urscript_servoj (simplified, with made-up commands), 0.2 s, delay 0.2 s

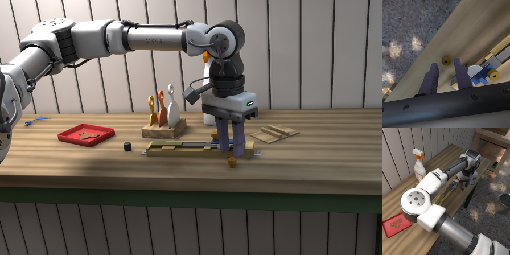R joints -67 100 89 110 -100 -88 -64, 697 91 45, 0 0 -100, -35 94 0, 29. Torso joints 528. Base. Camera 342 -650 401, 32 88 -35, 92 -37 -9
servoj([-1.1673, 1.7433, 1.5539, 1.9250, -1.7385, -1.5284, -1.1083])
rq_move(187)
set_torso([0.528])
set_base([0.000, 0.000, 0.0000])

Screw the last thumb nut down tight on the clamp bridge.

servoj([-1.1680, 1.7090, 1.5733, 1.9356, -1.6989, -1.5212, -0.9764])
rq_move(226)
